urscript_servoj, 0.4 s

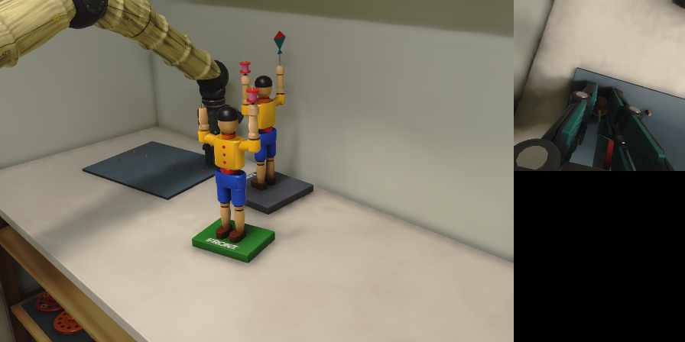R joints 111 3 2 56 -4 -56 96, 982 -245 31, -1 0 -100, -100 9 1, 17. Torso joints 580. Base. Camera -172 -1106 598, 78 49 -39, 52 -85 -3
servoj([1.9444, 0.0508, 0.0429, 0.9759, -0.0678, -0.9750, 1.6678])
rq_move(216)
set_torso([0.580])
set_base([0.000, 0.000, 0.0000])

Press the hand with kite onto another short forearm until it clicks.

servoj([2.0311, 0.0589, 0.0356, 1.0432, -0.0655, -0.9930, 1.6515])
rq_move(232)
